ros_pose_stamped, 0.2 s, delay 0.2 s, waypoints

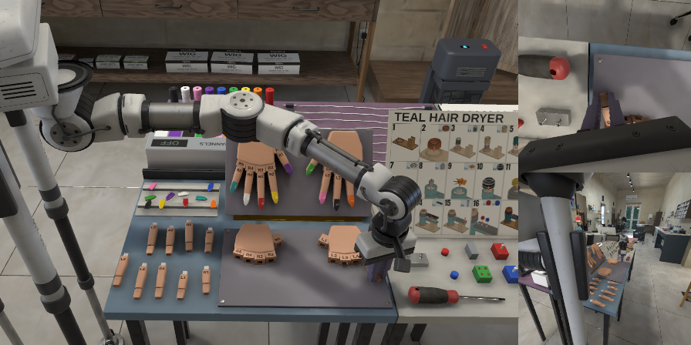R 796 -397 882, 1 0 -100, -100 2 -1, 15. Base. Camera 348 -886 1665, 26 73 -64, 95 -32 2
pose: {position: {x: 0.7956, y: -0.3966, z: 0.8825}, orientation: {x: -0.699, y: 0.715, z: -0.005, w: 0.003}}
gripper: {position: 0.0145}
base: {forward: 0.0000, left: 0.0000, turn_left: 0.000}

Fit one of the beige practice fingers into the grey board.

pose: {position: {x: 0.7961, y: -0.3949, z: 0.8815}, orientation: {x: -0.699, y: 0.715, z: 0.002, w: 0.000}}
gripper: {position: 0.0195}
base: {forward: 0.0006, left: -0.0004, turn_left: 0.001}
